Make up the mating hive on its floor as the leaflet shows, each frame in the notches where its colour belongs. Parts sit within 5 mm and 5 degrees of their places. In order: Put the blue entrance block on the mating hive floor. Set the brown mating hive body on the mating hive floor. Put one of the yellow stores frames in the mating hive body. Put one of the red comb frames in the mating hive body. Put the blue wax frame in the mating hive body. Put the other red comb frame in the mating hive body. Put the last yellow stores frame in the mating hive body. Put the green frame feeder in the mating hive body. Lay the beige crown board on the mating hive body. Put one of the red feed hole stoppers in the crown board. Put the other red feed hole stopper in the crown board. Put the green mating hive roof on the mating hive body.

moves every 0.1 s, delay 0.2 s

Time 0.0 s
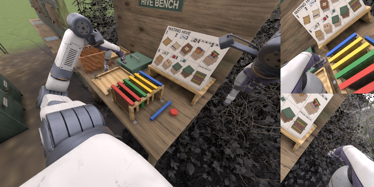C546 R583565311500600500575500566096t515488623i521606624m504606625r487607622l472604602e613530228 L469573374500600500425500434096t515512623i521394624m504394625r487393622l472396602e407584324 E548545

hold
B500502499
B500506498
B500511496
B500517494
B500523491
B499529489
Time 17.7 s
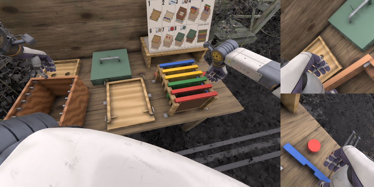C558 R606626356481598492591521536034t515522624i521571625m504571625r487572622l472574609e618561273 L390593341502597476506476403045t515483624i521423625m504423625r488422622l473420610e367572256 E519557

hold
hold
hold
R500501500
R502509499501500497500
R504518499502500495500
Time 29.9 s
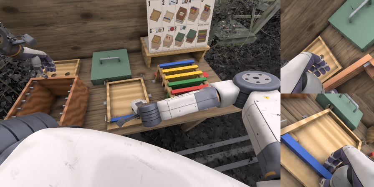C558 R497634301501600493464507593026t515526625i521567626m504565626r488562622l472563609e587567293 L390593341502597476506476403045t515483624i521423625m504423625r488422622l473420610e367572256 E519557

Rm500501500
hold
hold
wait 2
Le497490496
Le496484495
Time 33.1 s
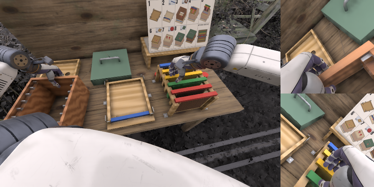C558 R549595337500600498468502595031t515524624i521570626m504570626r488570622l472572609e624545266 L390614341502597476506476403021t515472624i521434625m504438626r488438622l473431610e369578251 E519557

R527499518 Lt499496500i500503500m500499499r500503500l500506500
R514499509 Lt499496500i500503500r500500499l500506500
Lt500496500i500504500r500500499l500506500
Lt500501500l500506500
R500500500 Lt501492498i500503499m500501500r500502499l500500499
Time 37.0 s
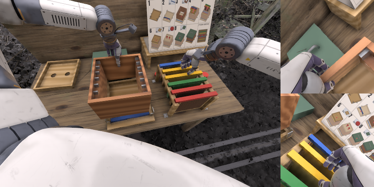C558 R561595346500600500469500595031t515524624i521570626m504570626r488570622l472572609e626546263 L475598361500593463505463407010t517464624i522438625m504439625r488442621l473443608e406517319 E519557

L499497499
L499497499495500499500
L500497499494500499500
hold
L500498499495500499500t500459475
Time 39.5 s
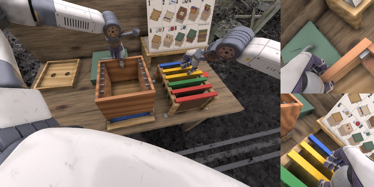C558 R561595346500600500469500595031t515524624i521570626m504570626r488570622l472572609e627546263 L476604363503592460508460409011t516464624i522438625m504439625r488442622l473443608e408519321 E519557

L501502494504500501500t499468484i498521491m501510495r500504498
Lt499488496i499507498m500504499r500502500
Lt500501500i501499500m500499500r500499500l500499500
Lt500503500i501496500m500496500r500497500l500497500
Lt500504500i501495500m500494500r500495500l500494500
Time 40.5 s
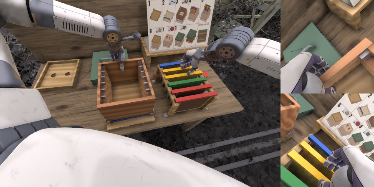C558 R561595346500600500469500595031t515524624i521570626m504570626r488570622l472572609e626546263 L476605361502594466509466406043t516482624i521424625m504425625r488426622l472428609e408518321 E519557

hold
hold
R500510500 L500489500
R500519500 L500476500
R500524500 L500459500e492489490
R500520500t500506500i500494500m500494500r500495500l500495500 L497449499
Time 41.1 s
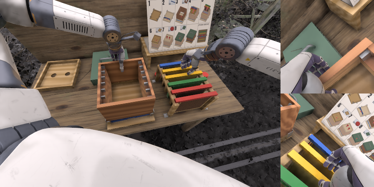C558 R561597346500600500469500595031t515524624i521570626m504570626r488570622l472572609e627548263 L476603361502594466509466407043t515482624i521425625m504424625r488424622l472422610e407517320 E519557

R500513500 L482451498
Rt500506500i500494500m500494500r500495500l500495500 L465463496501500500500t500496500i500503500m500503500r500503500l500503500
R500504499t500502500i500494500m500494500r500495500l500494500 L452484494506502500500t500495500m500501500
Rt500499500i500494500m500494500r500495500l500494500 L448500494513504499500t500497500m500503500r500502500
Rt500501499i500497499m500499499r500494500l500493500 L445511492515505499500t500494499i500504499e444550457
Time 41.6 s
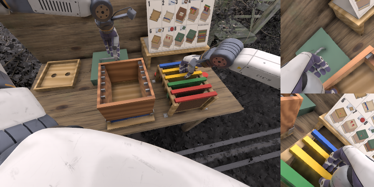C558 R561603346500600501469499595019t515530625i521564626m504563626r488564622l472566609e626551263 L467583360502594467509467406039t515480624i521426625m504426625r488426622l472424610e395515310 E519557

Rt501509498i499496498m500499499r500494500 L443515491514505500500t500501500i500501500m500501500e446567453
Rt501518495i499494497m500497498 L442517491512504500500
Rt502521494i499491497m500496498r500497499 L442519492512504500500t500503501
Ri500490497m500495498r500496498 L443519492512504499500i500499500
Rl500499500 L443519492511504500500
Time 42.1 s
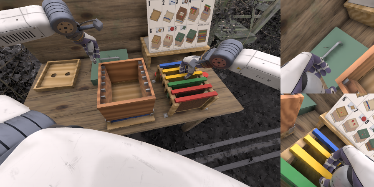C558 R561604346500600500469500595015t515531624i521562625m504560625r487558622l472558609e626551263 L440588358502599490501490401035t515478624i521428625m504427625r488427622l472425610e370549286 E519557

Rt501518494i500489497 L441519491511504500500e506581438
L440520491511503500500e512562439
Rr501497499 L440520491512503500500
L441519491512504500500
L441519491512504500500
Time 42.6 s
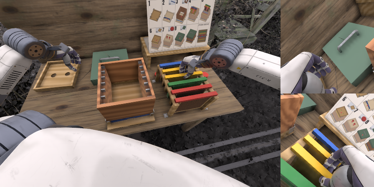C558 R561604346500600500469500595015t516531624i521562626m504560625r487557622l472557609e626550263 L411597355503600509494509401037t515479625i521428625m504427625r488427622l472425610e373586256 E519557

L442519492512504500500
L448517492514504500500
L454516493515505500500
L456518493514504500500
L457521494510503500500
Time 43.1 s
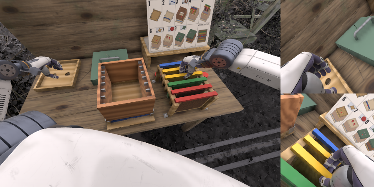C558 R561604346500600500469500595015t516531624i521562626m504560625r488558622l472557609e626550263 L384606352506595530488531406037t515479625i521428625m504427625r488427622l472425610e383600238 E519557

L458529495506502500500
L462536496
L474536497
L488529498
Rt499518494 L497516500
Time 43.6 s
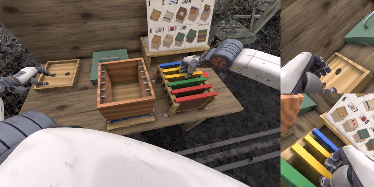C558 R561604346500600500469500595015t516531624i521562626m504560625r488558622l472557609e626550263 L364620350508590542484543411037t515479625i521428625m504427625r488427622l472425610e387605237 E519557

hold
hold
L500500500
hold
R500494500
R500484500
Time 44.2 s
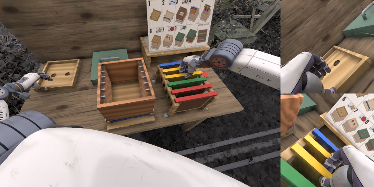C558 R561604346500600500469500595015t515531624i521562626m504560625r488558622l472557609e626550263 L362625350508590542484543411037t515479625i521428625m504427625r488427622l472425610e389607238 E519557

R500468500
R500452500
R500441499
R499437500
R499438499
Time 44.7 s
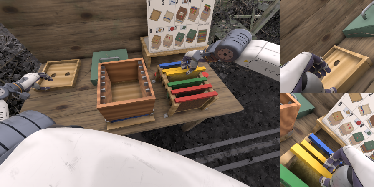C558 R561590346500600500469500595015t515531624i521562626m504560625r488558622l472557609e626543263 L362625350507591542484542411037t515479625i521428625m504427625r488427622l472425610e388607237 E519557

R498439499e493469502
R491443495
R478449489
R465461481
R455475476
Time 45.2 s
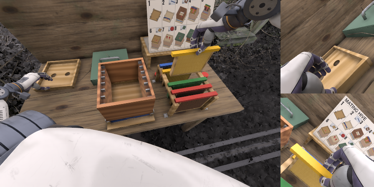C558 R558561345500600500469500595015t515531624i521562626m504560625r488558622l472557609e623529264 L362625350507591542484542411037t515479625i521428625m504427625r488427622l472425610e388607237 E519557

R450488472
R447497472
R447501471
R447503472
R447503471e470480518
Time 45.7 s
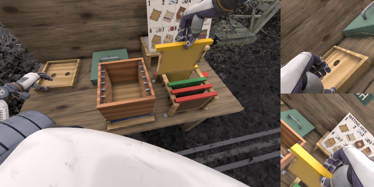C558 R536553333500600500469500595015t515531624i521562626m504560625r488558622l472557609e614521271 L362625350507591542484542411037t515479625i521428625m504427625r488427622l472425610e388607238 E519557

R447503471
R447503471
R447503471
R447503472
R448502472500501500500
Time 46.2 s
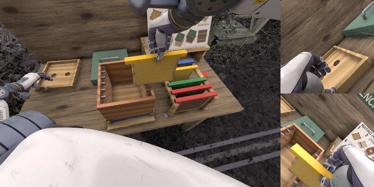C558 R509555319500600500469500595015t515531624i521562626m504560625r488558622l472557609e597512280 L362626350507591542484542411037t515479625i521428625m504427625r488427622l472425610e389607238 E519557

R454502475
R466501481
R480500489
R492499495t498518494r500495498
hold
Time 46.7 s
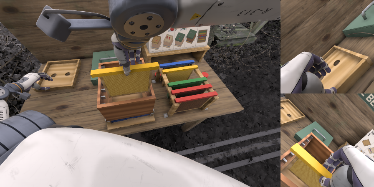C558 R488557307500600500470500595015t515531624i521562626m504560625r488558622l472557609e579506286 L362626350508591542484542411037t515479625i521428625m504427625r488427622l472425610e389607238 E519557

hold
hold
R500508502499499502500
R500519503499498503500
R501535504497498502500
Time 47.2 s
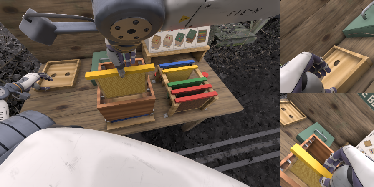C558 R486557307500600500470500595015t515531624i521562626m504560625r487557622l472557609e578506286 L362626350508591542484542411037t515479625i521428625m504427625r488427622l472425610e389607238 E519557

R500548503496499500500
R499556502494500499500
R499556501494500498500
R500546501495500499500
R500535500497500499500
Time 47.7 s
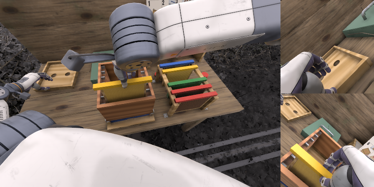C558 R486578308498600493468506595015t515531624i521562626m504560625r487557622l472557609e578519293 L362626350507591542484542411037t515479625i521428625m504427625r488427622l472425610e389607237 E519557

R500524500
R500517499t499513496i500492498m500496499r501497499
R500509500t500505499i500497500m500499500r500499500
Rt500499500i500501500m500501500r500501500l500501500
Rt500497500i500503500m500503500r500503500l500504500
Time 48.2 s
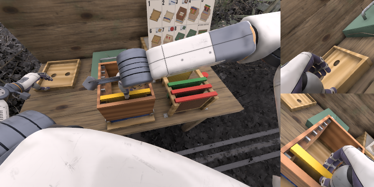C558 R486593308500599489468510594015t515531624i521562626m504560625r487558622l472557609e576525295 L362626350507591542484542411037t515479625i521428625m504427625r488427622l472425610e389607238 E519557

Rt500497499i500504499m500504499r500504500l500505500
Rt500497500m500504500
Rt500496500m500502500
hold
Rt500496501
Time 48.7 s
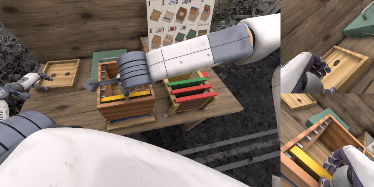C558 R486593308500599490468510594022t515529624i521566626m504565625r487562622l472562609e576525295 L362626350508591542484542411037t515479625i521428625m504427625r488427622l472425610e389607238 E519557

Rt500495501
hold
Rt500494501
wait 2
R501490499t500494501
R504480499t499493501
R520475500
R538479501t500498500i500504500m500504500r500508499l500509500
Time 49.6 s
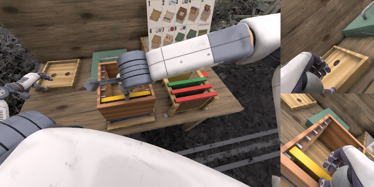C558 R486591308500599489468510594026t515525625i521567626m504565625r487562622l472562609e577524294 L362626349508591542484542411037t515479625i521428625m504427625r488427622l472425610e389607237 E519557

R552488503501500500500t500501499i500503500e553494476
R557496503503500500500t501502499l501507500
R559501502503500500500
R558503502503500500500t500501500
R558505502r501500500
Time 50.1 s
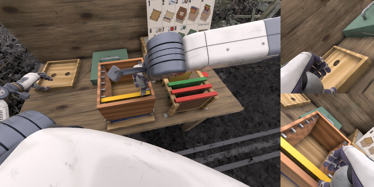C558 R507584309499600492468507595031t515523624i521570626m504569625r487570621l472571610e601522282 L362625350508591542484543411037t515479625i521428625m504427625r488427622l472425610e388607238 E519557

R558505503502501499500
R559505503502501499500
R558505503502500500500e542513448
R558506502503500500500
R558506502504500500500
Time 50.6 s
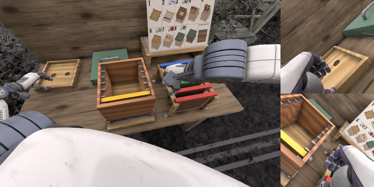C558 R536586310500600496469504595030t515524624i521570626m504569625r488570621l473572610e626529260 L362625350508590542484543411037t515479625i521428625m504427625r488427622l472425610e388607238 E519557

R556510502
R553514503
R538518502
R522517502
R508512501500500499500
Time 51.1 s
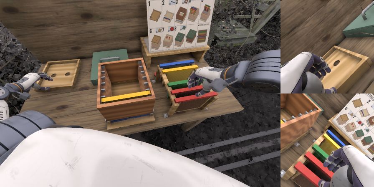C558 R563591311499600500469500595030t515524624i521570626m504569625r488570621l473572610e637538236 L362626350508590542484543411037t515479625i521428625m504427625r488427622l472425610e388607238 E519557

hold
hold
hold
hold
R501510500
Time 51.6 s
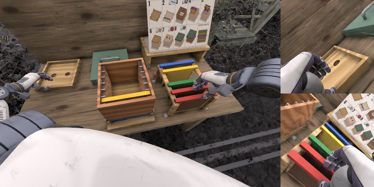C558 R567595311500600500469500595030t515524624i521570626m504569625r488570621l473572610e638540234 L362626350508591542484543411037t515479625i521428625m504427625r488427622l472425610e389607238 E519557

R501519500
R501523500e500507502
R500520500e501505501
R500512500
hold
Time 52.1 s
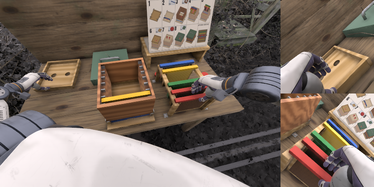C558 R567602311500600500469500595030t515524624i521570626m504569625r488570621l473572610e638542235 L362625350507591542484542411037t515479625i521428625m504427625r488427622l472425610e388607238 E519557

Rm500502501 L500500500
Rt500505500i500494500m500497501r500496500l500495500
hold
Rt500505500i500494500m500496501r500496500l500495500
Rt500504500i500494500m500495500r500496500l500494500
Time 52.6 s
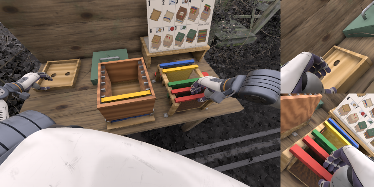C558 R567602311500600501469499595024t515527624i521565626m504566625r488567621l473568610e638542235 L362625350508590542484543411037t515479625i521428625m504427625r488427622l472425610e389607238 E519557

Rt500501500i500494500m501495500r500496500l500494500
Rt500499500i500499500m500494500r500496500l500494500
Rm500495500r500496500l500494500
Rm500495500r500496500l500494500
Rt501506499i499494499m500499499r500493500l500497499
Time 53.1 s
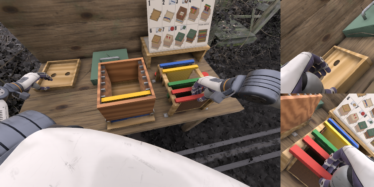C558 R567603311500600500469500595018t515527625i522562626m504560626r488561621l472559610e638542235 L362625349508591542484543411037t515479625i521428625m504427625r488427622l472425610e388607238 E519557

Rt501514497i499491498m500499499
R500500500t502521494i499489496m500497498
Rr500498499
Rt501521494i500488496m501495498r500497499l500499500
Rt501520494
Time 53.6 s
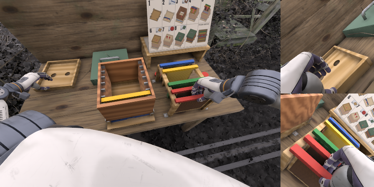C558 R567603311500600500469500595015t515529624i521560626m504559625r487556622l472556609e638542235 L362625349508591542484542411037t515479625i521428625m504427625r488427622l472425610e388607238 E519557

Ri499487496
hold
hold
R500490500
R500477500
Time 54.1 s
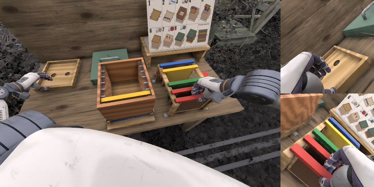C558 R567603311500600500469500595015t515530625i521560626m504559625r487556622l472555609e638543235 L362625350507591542484542411037t515479625i521428625m504427625r488427622l472425610e388607238 E519557

R500460500
R500449500
R500441500e498476495
R499440500e496475498
R498440500t500520494m500495498r501496498e495475500
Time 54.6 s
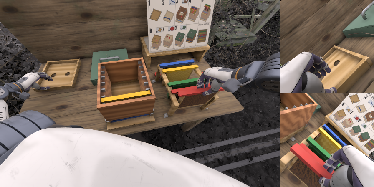C558 R568584311500600500469500595015t515530625i521560626m504559625r487556622l472555609e638535233 L362625350507591542484543411037t515479625i521428625m504427625r488427622l472425610e388607238 E519557

R495442501e494476503
R484447501e490473512
R470454502e485469522
R456468502r500498499
R446482503
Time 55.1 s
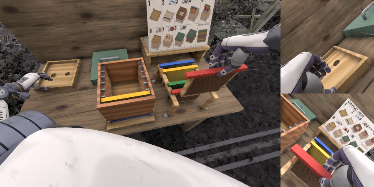C558 R561557311500600500469500595015t515529625i520560626m504558625r488555621l472555609e633522237 L362625350507591542484543411037t515479625i521428625m504427625r488427622l472425610e388607238 E519557

R442494503
R441500504e466474541
R441503503e462474539
R440504503e457476539
R440504503e454479537
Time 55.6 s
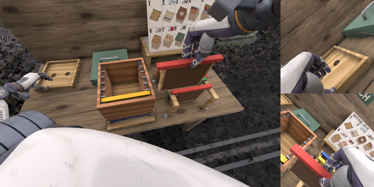C558 R534553313500600500469501595015t515529625i520560626m504558625r487556621l472555609e618508257 L362625349507591542484542411037t515479625i521428625m504427625r488427622l472425610e388607237 E519557

R441504503
R441503503
R441503502
R441503502t499520494
R444504502e447490519
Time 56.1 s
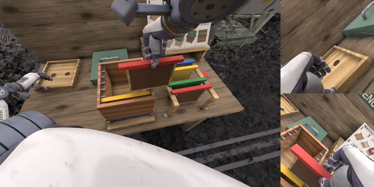C558 R504555315500600499469501595015t515529625i520560626m504558625r487556621l472555609e594500274 L362625349507591542484542411037t515479625i521428625m504427625r488427622l472425610e388607237 E519557

R455503502
R469502502501501501500
R486500501
R496499500
hold
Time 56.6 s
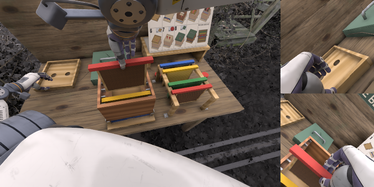C558 R485556316500600500470500595015t515529625i520560626m504558625r487556622l472555609e575497281 L362626349508591542484542411037t515479625i521428625m504427625r488427622l472425610e389607237 E519557

hold
R500500500
R500501500
R500508502498499500500
R500517503497498501500
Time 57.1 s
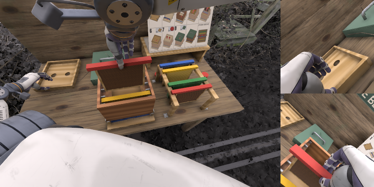C558 R485556316500600500470500595015t515529625i520560626m504558625r487556622l472555609e575497281 L362625350508591542484543411037t515479625i521428625m504427625r488427622l472425610e389607238 E519557

R500532503
R500544501
R500551500
R500552499i500488496m500496499
R500547499e496530518
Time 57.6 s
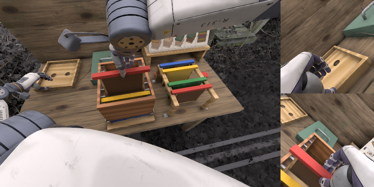C558 R485573317499600498468502595015t514529625i520560626m504558625r487556622l472555609e574504286 L362625349507591542484542411037t515479625i521428625m504427625r488427622l472425610e388607237 E519557

R500540500e500540520
R500529500e503541518
R500521500e504535513
R500515500e503527509
R500513500t500515495i500491497m500497498e502521506
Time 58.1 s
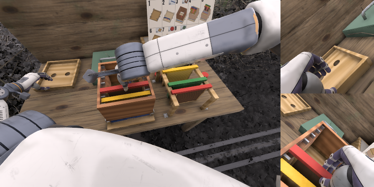C558 R485591317499600498468502595015t514529625i521560626m504559626r487556622l472555609e574521294 L362625349507591542484542411037t515479625i521428625m504427625r488427622l472425610e388607237 E519557

R500507501t500505499i500497499m500499500r500499500e501516504
Rt500499500i500501500m500501500r500501500l500501500e501513503
R500499502t500497500i500503500m500503500r500504500l500504500
Rt500496500i500505500m500505500r500505500l500506500
Rt500496499i500507499m500508499r500510500l500509500
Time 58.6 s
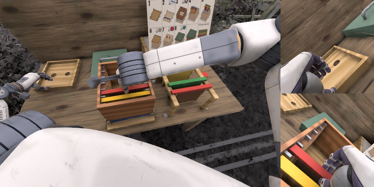C558 R485595317499600498468502595019t515527625i522562626m504560626r487558622l472556609e575529296 L362625349507591542484542411037t515479625i521428625m504427625r488427622l472425610e389607237 E519557

Rt500499500i499504500m500506500l500509500
Rt500502500i499502500m500503500r500505500l500508500
R500495499
R500486499i500499500
R507478505
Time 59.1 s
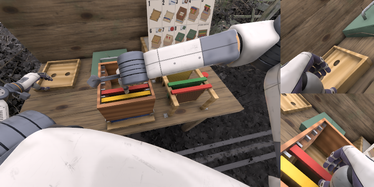C558 R485594317499600498468502595027t515526625i521568626m504567625r487568622l472568609e575529296 L362626349508591542484542411037t515479625i521428625m504427625r488427622l472425610e389607237 E519557

R519474515
R533479524t500498500i500502500m500502500r500502500l500503500
R542488530
R546497533
R546502534500501499500
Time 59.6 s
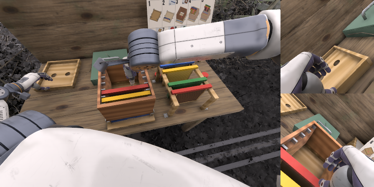C558 R495584325499600498468502595029t515525625i521568626m504569625r487569622l472571609e587525292 L362626350508590542484543411037t515479625i521428625m504427625r488427622l472425610e389607238 E519557

R546503534501501499500
R545504533
R546504533
R546504534
R546503534
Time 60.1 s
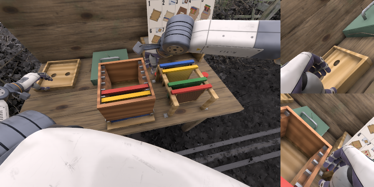C558 R518586341499600498469501595030t515524625i521569626m504569626r487569622l472572609e602530285 L362626350508590542484543411037t515479625i521428625m504427625r488427622l472425610e389607238 E519557

R546504534501500500500
R546504533
R547505534
R544507533501500499500
R543511532
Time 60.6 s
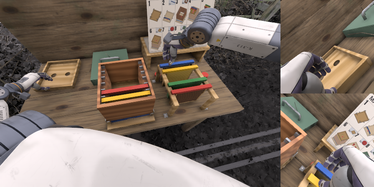C558 R541588358499600499469501595030t515524625i521569626m504569626r487569622l472572609e611535279 L362626350508590542484543411037t515479625i521428625m504427625r488427622l472425610e389607238 E519557

R535515526
R523517517
R511514508
R504507503
hold
